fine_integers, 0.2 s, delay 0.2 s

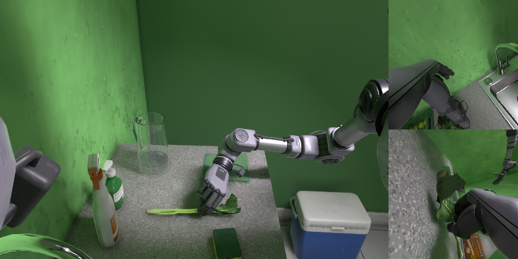R 466 -256 936, 58 36 -73, -17 93 32, 10, tips 13 36 123, 22 62 125, 5 59 124, -12 42 56, -27 39 52. L 592 425 1385, 0 0 -100, -100 0 0, 96, tips 15 12 123, 26 -105 124, 5 -106 125, -16 -106 122, -40 -102 103. Camera 422 448 1608, 8 -87 -49, -100 -8 -2
46641,-25621,93612,-823,24429,4758,959,1336,3598,12320,2183,6232,12474,500,5881,12434,-1165,4157,5633,-2742,3869,5180,59221,42493,138461,22214,-22211,-4,9600,1500,1195,12310,2592,-10540,12445,500,-10616,12531,-1612,-10636,12167,-3972,-10201,10319

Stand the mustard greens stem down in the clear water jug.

47807,-26825,100288,1099,25469,5251,0,1636,5098,11820,2083,5439,12181,500,5081,12134,-1165,4357,5533,-2746,3987,5059,59238,42476,138461,22216,-22204,-2,9600,1500,1194,12310,2592,-10540,12445,500,-10616,12531,-1612,-10636,12167,-3972,-10201,10319
